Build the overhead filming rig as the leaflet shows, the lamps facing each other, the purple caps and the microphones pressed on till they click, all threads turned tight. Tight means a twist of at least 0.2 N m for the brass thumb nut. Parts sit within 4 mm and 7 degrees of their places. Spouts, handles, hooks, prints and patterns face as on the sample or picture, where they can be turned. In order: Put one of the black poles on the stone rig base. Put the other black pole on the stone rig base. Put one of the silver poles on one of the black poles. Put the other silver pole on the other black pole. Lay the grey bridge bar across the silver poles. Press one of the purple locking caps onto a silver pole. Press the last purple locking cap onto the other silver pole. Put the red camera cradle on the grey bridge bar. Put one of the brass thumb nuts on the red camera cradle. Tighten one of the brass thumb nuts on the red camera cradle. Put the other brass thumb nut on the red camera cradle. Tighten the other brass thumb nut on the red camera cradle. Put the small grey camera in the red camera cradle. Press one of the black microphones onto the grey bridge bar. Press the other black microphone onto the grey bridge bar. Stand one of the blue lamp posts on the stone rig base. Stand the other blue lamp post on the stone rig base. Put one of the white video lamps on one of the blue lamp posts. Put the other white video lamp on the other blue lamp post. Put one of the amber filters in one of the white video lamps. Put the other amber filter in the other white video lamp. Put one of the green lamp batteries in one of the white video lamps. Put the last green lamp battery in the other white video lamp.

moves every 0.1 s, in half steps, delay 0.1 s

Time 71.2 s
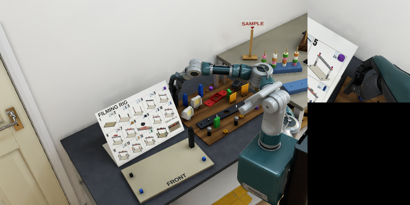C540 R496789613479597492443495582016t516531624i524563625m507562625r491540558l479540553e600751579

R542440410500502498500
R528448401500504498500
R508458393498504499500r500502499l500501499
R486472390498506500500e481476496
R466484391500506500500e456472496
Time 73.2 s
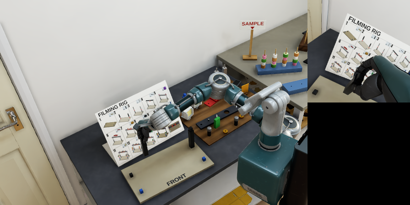C540 R450788524479598494456496590016t516531624i524563625m507562625r490543556l478542550e544739551

R424522422500498502500
R434520431500498502500
R451518448
R472520470
R489524486
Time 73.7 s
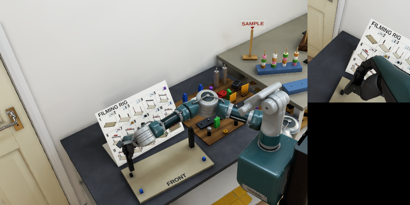C540 R433793507479598493454496589016t516531624i524563625m507562625r490543556l478542550e528747532

R499522496
hold
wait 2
R502498500
hold
R502498501
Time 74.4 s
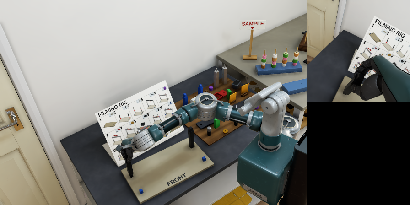C540 R432797506478597493454496589016t516531624i524563625m507562625r490543556l478542550e527750530

hold
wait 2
R502500500
R502504500500496500500
R501508498500494500500
R501510498500494500500
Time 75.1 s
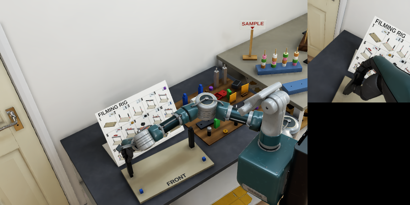C540 R433797507479597493453496588016t516531624i524563625m507562625r490543556l478542550e527750530

R501510498
R502510500e499520502
R502510500e499524502
hold
hold
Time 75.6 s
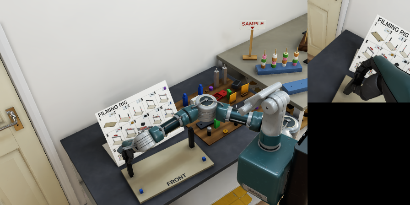C540 R432799506478597493451496587016t516531624i524563625m507562625r490543556l478542550e527753531

hold
R502512500
R502520500
R501524498
R501526498
R501528498
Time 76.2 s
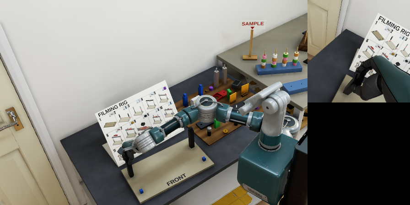C540 R432801507478597493451496587016t516531624i524563625m507562625r490543556l478542550e527755531

R502526500
R501520498
hold
hold
hold
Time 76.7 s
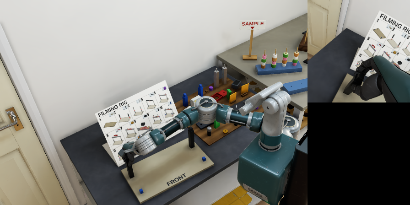C540 R432804506478597493451495587016t516531624i524562625m507562625r490543556l478542550e527756531

R502508500
R502502500t501519494i499491497m499491497
R502500500t500506498i500497499m500497499
R502500500t500499500i500501500m500501500
R501500498t500499500i500501500
R501494498t500499500i500502500m500502500
R501472498t500499500i500502500m500502500
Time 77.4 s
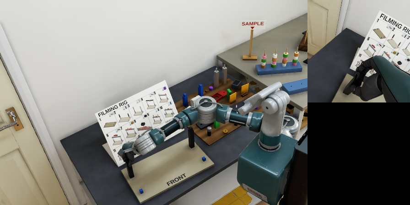C540 R432803507479597493451496587020t516529624i524564625m507563625r490543556l478542550e527756531

R502448500t500496500i500504500m500505500r500499502l500499501
R504442501r500497503l501497503
R507450504t499497500r500498506l500499504
R522464522500502498500r500499504l501498504e515472521
R539470542501504498500t499498500i500503500m500502500r500500503l501499505e529476544
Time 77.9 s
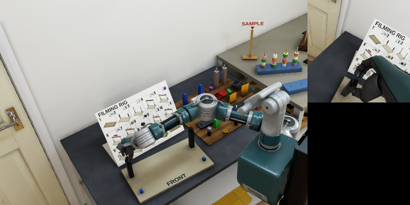C540 R433794507479597493451496587028t516525624i524568625m507568625r490540559l478540553e528752531

R561474568501504498500t500497500i500504500m499504500r500500502e546482571
R572476579501502498500r500500502l500501503e557490583
R581480588501502496500r500500502l500500502e568490587
R581482588501502496500r500500502e570492580
R579484588503502495500r500500502e575494575
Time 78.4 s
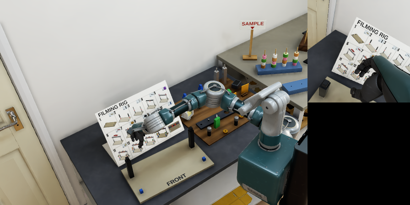C540 R447787523480598494453496588035t515522624i524572625m506572625r490540564l479539559e539747548

R579486588503502495500r500500502e578494568
R578490586e583494563
R579490588501502496500
R577492589501502496500
R577494589501502496500
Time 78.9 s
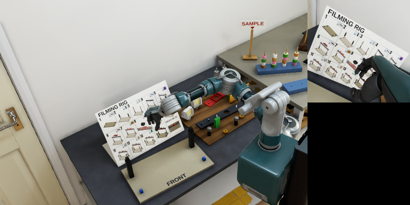C540 R467784546483598496454496589036t515522624i524572625m506573625r490540566l479539559e560745566

R576496587501502498500e590506540
R576496587503502497500e590504534
R577496589503502497500e593506529
R577498589501504496500e590510524
R577500589e589512518
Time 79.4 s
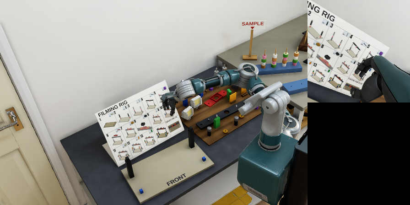C540 R486783569485599498456495590036t515522624i524572625m506573625r490540566l479539559e583747576

R577500589501502498500e587510512
R577500589503502497500
R577498589
R575500589501502498500
R575500589501502498500
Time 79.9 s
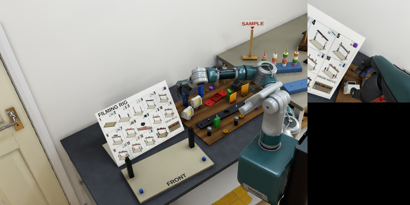C540 R506783593488599499458495591036t515522624i524572625m506573625r490540566l479539559e605750579

R575500589501504496500
R577500589e560506492
R577502589501502498500
R577500589503502497500
R575502589
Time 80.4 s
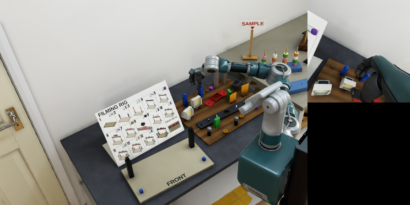C540 R525783616490599500459496591036t515522624i524572625m506573625r490540566l479539559e621752577

R575502591503502497500
R575502591
R575502589501502498500e516500496
R575502589501502498500
R575504589503502495500
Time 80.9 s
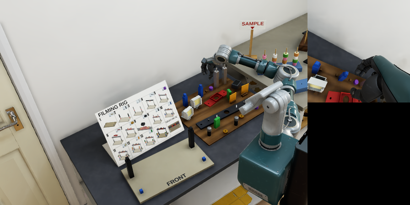C540 R544785640492600501461496592036t515522624i524572625m506573625r490540566l479539559e628755576

R575506589
R573506590503500495500
R571506590503500497500
R570508588503500497500
R563510575503502497500
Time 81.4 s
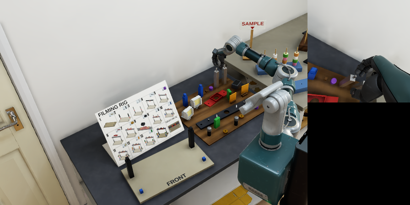C540 R563786664496600503461496592036t515522624i524572625m506573625r490540566l479539559e626755577

R549510560503502497500
R529514534
R513518513
hold
hold
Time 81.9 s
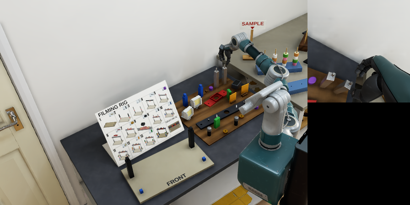C540 R574790678497600504462495592036t515522624i524572625m506573625r490540566l479539559e617756578

R499498494
Re494494501
hold
hold
hold
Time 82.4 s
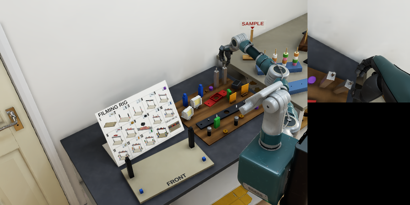C540 R574791678497600504462495592036t515522624i524572625m506573625r490540566l479539559e618755578

hold
hold
R498496492
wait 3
R499516494t500501500i500499500m500499500
R497536495500502498500
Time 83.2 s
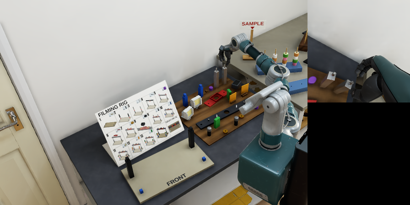C540 R574791677497600504462495592036t515522624i524572625m506573625r490540566l479539559e618755578

R499550494
R499550494t500502500i500498500m500497500
R501544496t500505500i500496500m500495500
R501536496i500496500m500495500
R499520496t500504500i500496500m500495500
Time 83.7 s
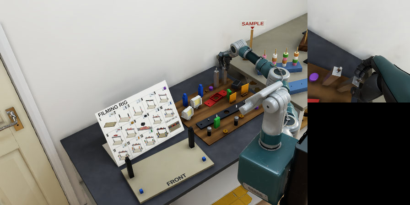C540 R573802677498600504463496593030t515524624i524570625m506569625r490540566l479539559e619760578

Rt500504500i500496500m500495500
Rt500504500i500496500m500495500
Rt500504500i500495500m500495500
Rt500499500i500495500m501500500
Rt500505499i499498500m500497499
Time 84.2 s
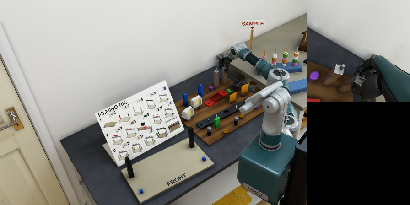C540 R573805677498600504463496593019t515529625i524564625m506563626r490540566l479539559e619761578

Rt501516495i498495498m500493496r500500498l500501498
Rt502526491i498492497m499489495r500500497l501500497
Rt503526490i498489496m499488494l501501497
R501486494t502525491i499488496m499487495r500500497l501501497
R501468494r500500497
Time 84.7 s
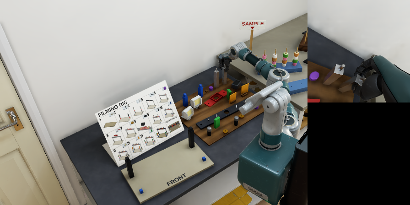C540 R573805677498600504463496593016t516531624i523563625m506562625r490540563l479539557e619761578

R499456488502498500500r500500497l500500498
R496460476i498488496r500500497l500500498
R493460452500496500500
R489456427498494500500r500501497l500501498
R484450405500494500500
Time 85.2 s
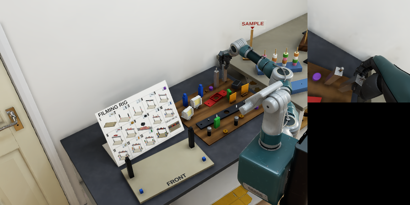C540 R572797673499600504461495592016t516531624i524563625m505562626r490540559l479540553e624758577

R481450394500494500500e568486474
R476452389500494500500r499501499l500501499
R472454390498494500500
R464458391498494500500
R458462393r500501499
